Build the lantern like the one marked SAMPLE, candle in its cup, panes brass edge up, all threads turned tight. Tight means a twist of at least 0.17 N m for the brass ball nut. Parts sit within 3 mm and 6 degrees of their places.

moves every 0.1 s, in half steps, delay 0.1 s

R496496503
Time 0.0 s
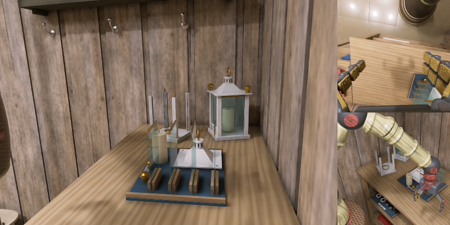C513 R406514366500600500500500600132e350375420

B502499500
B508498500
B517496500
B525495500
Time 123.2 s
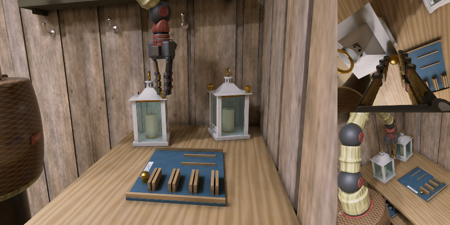C513 R493536500499600500581500442023e420396473

R497496501501558498500
R497496501501528498500
hold
hold
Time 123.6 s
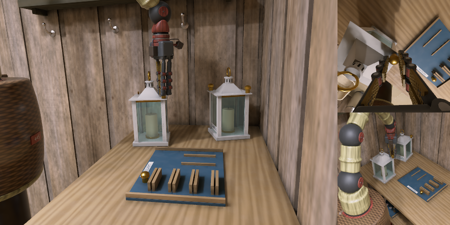C513 R493536501500600500556500417027e420396474

R497496496500500500500
hold
hold
hold
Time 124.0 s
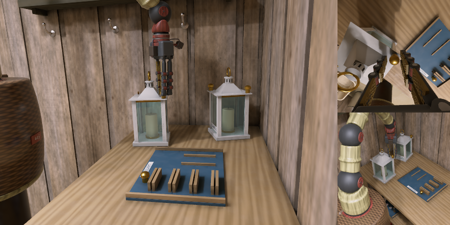C513 R493536501500600500555500417034e420396474

hold
hold
R498498499500476500500
R498498499500450500500
R497496496500422500500
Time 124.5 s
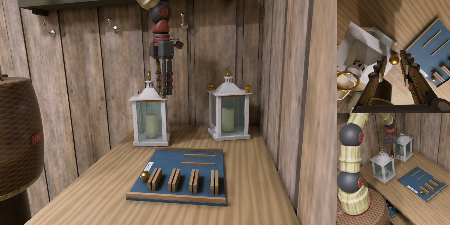C513 R493536501500600500560500420034e420396474

R497496496500402500500
R497496496500390500500
R497496498502388501500
R497496498502390501500
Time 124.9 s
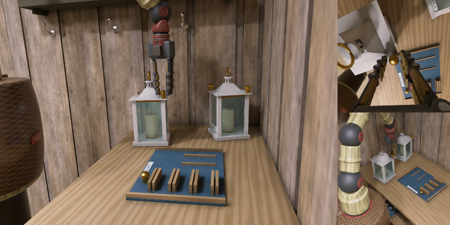C513 R493536501500600500595500470034e420396474

R497496498500390500500
R498496499500388500500
R498496499500388500500
R499496497502388501500
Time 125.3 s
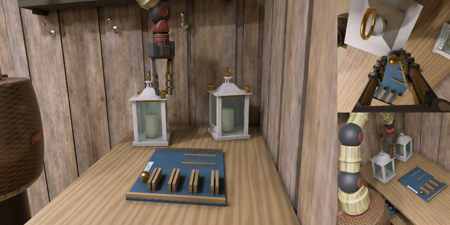C513 R493536501500600500589500545034e419396474

R497496496500388500500
R497496496500388500500
R497496498500388500500
R497496498502390501500
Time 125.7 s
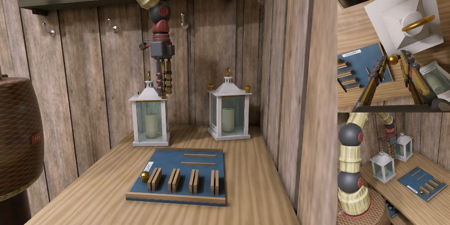C513 R493536501500600500532500595034e419396474

R497496496500390500500
R499496497500388500500
R498496499500388500500
R498496499500388500500
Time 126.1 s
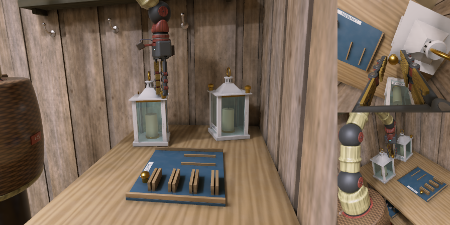C513 R493536501500600500457500590034e419396474

R497498498500388500500
R497498498500388500500
R497496496500390500500
R497496496500390500500
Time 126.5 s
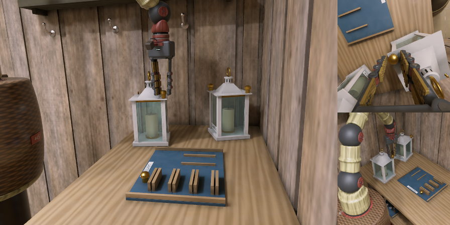C513 R493536501500600500406500535034e419396474

R497496496502388501500
R497496498502388501500
R498496499500388500500
R498496499500388500500
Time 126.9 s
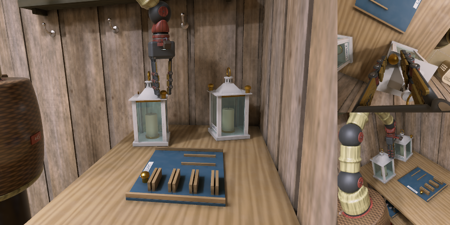C513 R493536501500600500409500459034e419396473

R498496499500394500466
R497496496500416500500
R497496498500442500500
R497496498500470500500
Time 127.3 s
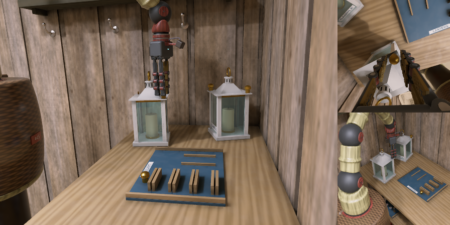C513 R493536501500600500457500410034e420396474

hold
hold
hold
hold
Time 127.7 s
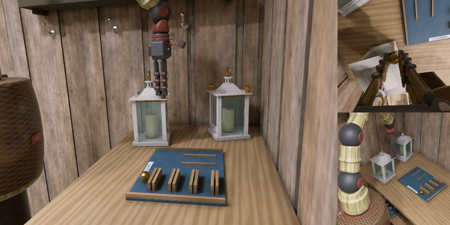C513 R493536501500600500469499405024e419396474

hold
R498496499501524498500
R498496499501550498500
R498496499501580498500
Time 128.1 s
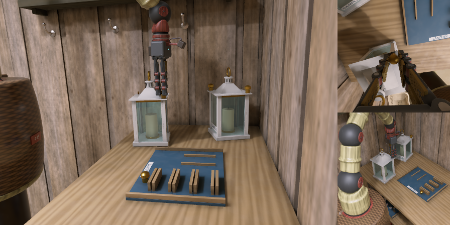C513 R493536501500600500465500407023e419396474

R498496499501598498500
R498496499501608498500
R499496497501610498500
R497496496501612498500
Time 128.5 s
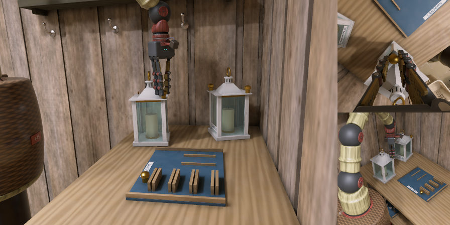C513 R493536501500600500416500445023e419396474

R497496498501612498500
R497496498501612498500
R497496498500612500500
R497496498500612500500
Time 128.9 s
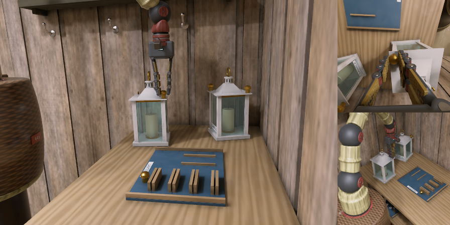C513 R493536501500600500402500519023e419396474

R497496498500612500500
R495496497501612498500
R494496499501612498500
R494496499500612500500
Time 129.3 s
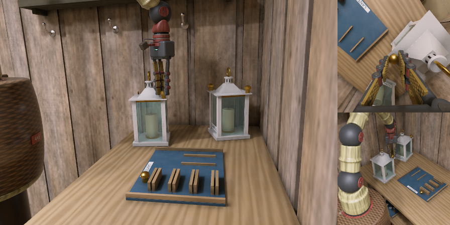C513 R493536501500600500443500582023e419396473

R496496500500612500500
R496496500500610500500
R496496500500610500500
R496496500500612500500
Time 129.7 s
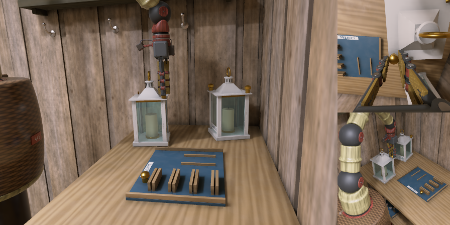C513 R493536500500600500517500599023e419396473

R495496502500612500500
R495496502500612500500
R495496502500612500500
R496496503502612501500
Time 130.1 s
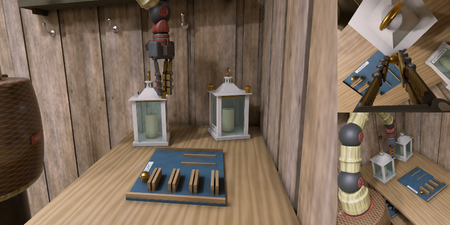C513 R493536500500600499581500559023e419396474

R497494501502612501500
R498494499501612498500
R498494499501614498500
R497496501500614500500
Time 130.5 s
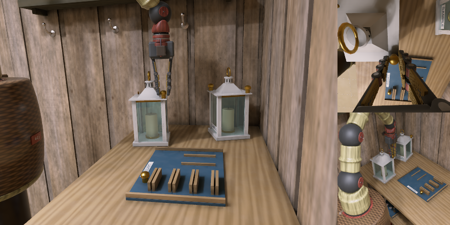C513 R493536501500600500599500487024e419396474

R497496498500608500500
R498496499500586500500
R497496501501560498500
R496496500502532501500
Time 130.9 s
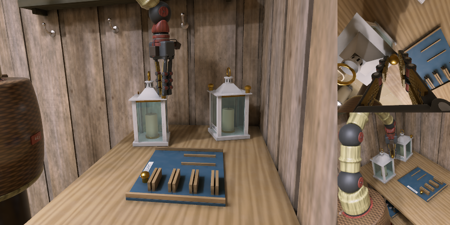C513 R493536501500600500567500425024e419396474

hold
R497496498502502501500
hold
hold
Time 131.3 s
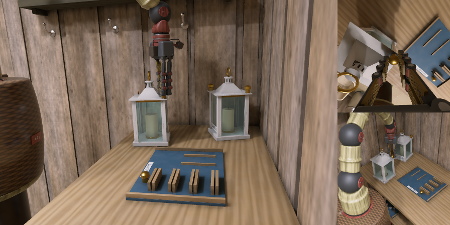C513 R493536501500600500555500417023e419396474

R497496498500500500521
hold
hold
hold
R498496499
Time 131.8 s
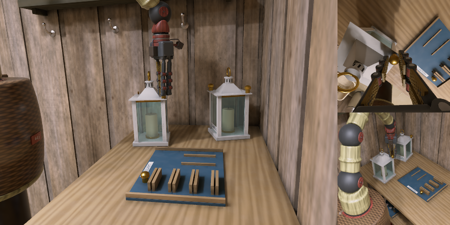C513 R493536501500600500555500417028e419396473

hold
hold
hold
R497488496
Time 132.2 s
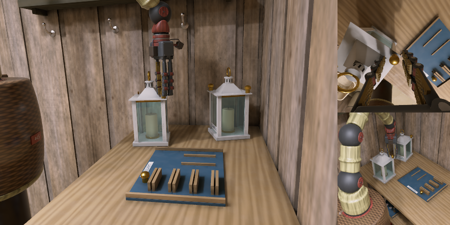C513 R493536501500600500555500417044e419396474

R497476496
R497460496500498500500
R495448493500492500500
R494450485500482500500
